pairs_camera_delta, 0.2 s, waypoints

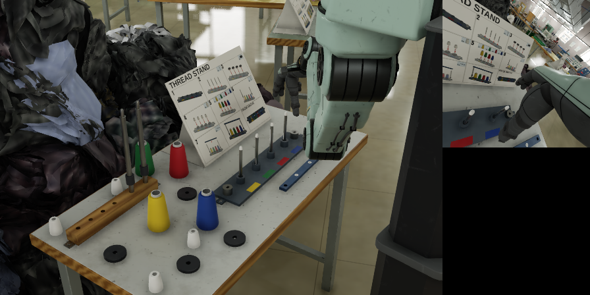R 216 -152 1723, -2 83 56, -32 -53 78, 115, tips 19 -13 147, 31 125 149, 8 125 150, -13 48 80. Camera 1695, -1 -86 -51

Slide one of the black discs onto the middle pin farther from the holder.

position x=-2 y=-5 z=-10 rotation rx=+0.0 ry=-0.2 rz=-0.1 grip=-11 thumb thumb_x=+0 thumb_y=+8 thumb_z=+1 index index_x=+0 index_y=-8 index_z=+1 middle middle_x=+0 middle_y=-10 middle_z=+0 ring ring_x=+0 ring_y=+1 ring_z=+0
